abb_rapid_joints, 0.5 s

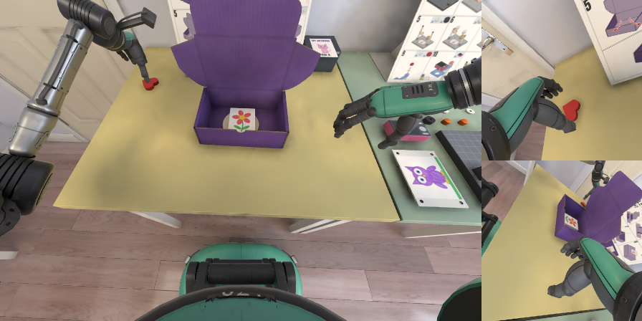R joints 0 77 23 125 107 -73 -40, 417 -267 851, 0 2 -100, 36 93 2, 80, tips 15 -1 124, 21 94 125, 4 94 125, -12 95 122, -28 96 107. L joints 66 37 -31 84 25 -79 38, 709 314 825, 10 3 -99, -94 -32 -11, 74, tips 18 -5 125, 21 -95 125, 4 -93 125, -13 -94 122, -28 -94 107. Torso joints 133. Base. Head 0 45. Camera 196 0 1147, 48 0 -88, 0 -100 0
T_ROB_R: MoveAbsJ [0.2,76.5,23.3,125.1,107.1,-73.1,-39.7], vmax, fine, tool0;
T_ROB_R: g_MoveTo 79.9;
T_ROB_R: Set_thumb [14.8,-0.8,124.1];
T_ROB_R: Set_index [20.8,93.7,125.1];
T_ROB_R: Set_middle [3.9,94.4,125.2];
T_ROB_R: Set_ring [-12.5,94.9,121.6];
T_ROB_R: Set_little [-27.5,95.8,106.7];
T_ROB_L: MoveAbsJ [65.7,36.7,-31.3,83.6,25.0,-78.9,38.1], vmax, fine, tool0;
T_ROB_L: g_MoveTo 74.3;
T_ROB_L: Set_thumb [17.7,-4.6,124.8];
T_ROB_L: Set_index [20.9,-95.2,125.4];
T_ROB_L: Set_middle [4.2,-92.6,125.2];
T_ROB_L: Set_ring [-12.6,-93.6,121.9];
T_ROB_L: Set_little [-28.5,-93.8,107.4];
Set_torso [132.7];
Set_base [0.0,0.0,0.0];
Set_head [0.1,45.0];

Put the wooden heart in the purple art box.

T_ROB_R: MoveAbsJ [0.2,76.5,23.2,125.1,107.2,-73.1,-39.7], vmax, fine, tool0;
T_ROB_R: g_MoveTo 79.8;
T_ROB_R: Set_thumb [15.0,-0.8,123.9];
T_ROB_R: Set_index [20.3,93.9,124.9];
T_ROB_R: Set_middle [3.7,93.7,125.0];
T_ROB_R: Set_ring [-12.5,95.1,121.6];
T_ROB_R: Set_little [-27.3,95.7,107.2];
T_ROB_L: MoveAbsJ [71.0,33.3,-32.0,75.9,25.6,-84.5,37.3], vmax, fine, tool0;
T_ROB_L: g_MoveTo 73.1;
T_ROB_L: Set_thumb [14.9,-2.8,124.7];
T_ROB_L: Set_index [20.9,-92.2,125.5];
T_ROB_L: Set_middle [3.7,-90.7,125.3];
T_ROB_L: Set_ring [-12.7,-91.9,121.8];
T_ROB_L: Set_little [-27.6,-93.4,107.6];
Set_base [-0.1,0.0,0.0];
